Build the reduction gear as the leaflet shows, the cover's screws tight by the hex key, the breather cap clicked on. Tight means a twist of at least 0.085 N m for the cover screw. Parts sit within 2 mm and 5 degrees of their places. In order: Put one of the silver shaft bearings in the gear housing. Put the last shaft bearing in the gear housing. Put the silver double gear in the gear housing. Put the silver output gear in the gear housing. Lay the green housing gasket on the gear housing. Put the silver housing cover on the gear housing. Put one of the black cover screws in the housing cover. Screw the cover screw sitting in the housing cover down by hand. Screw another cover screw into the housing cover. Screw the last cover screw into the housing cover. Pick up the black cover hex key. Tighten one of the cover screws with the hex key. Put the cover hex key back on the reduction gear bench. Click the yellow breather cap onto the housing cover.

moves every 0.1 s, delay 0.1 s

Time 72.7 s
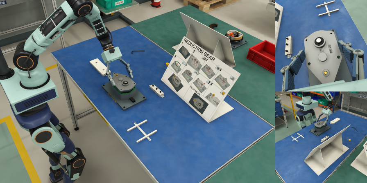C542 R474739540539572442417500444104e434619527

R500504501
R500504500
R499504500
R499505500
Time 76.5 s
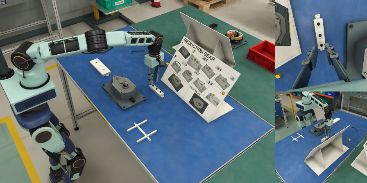C542 R519749550500600500425500434019e452651500

R499513499
R500508500
R500503501
hold
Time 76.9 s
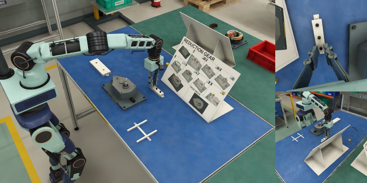C542 R519754550500600500425500434019e452653501

hold
hold
R500500499500500499481
hold
hold
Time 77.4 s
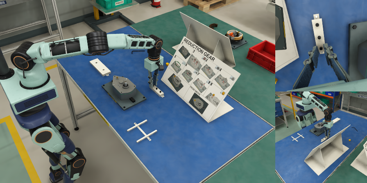C542 R518754550501600500425500434010e452653500

hold
hold
hold
hold
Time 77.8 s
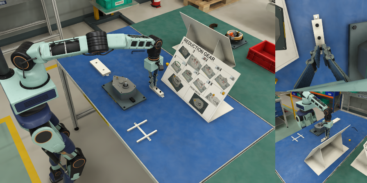C542 R519754550501600500425500434009e452653500

hold
R500497501
R500492500
R499484495
R497477489
R491472478500499501500
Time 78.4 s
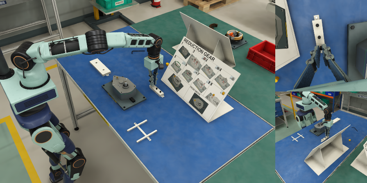C542 R518749549501600500425501434009e450648498

R483470468e484473468
R472471462500499501500e476467460
R463475461500498501500e470464460
R456480466500498501500e467465465
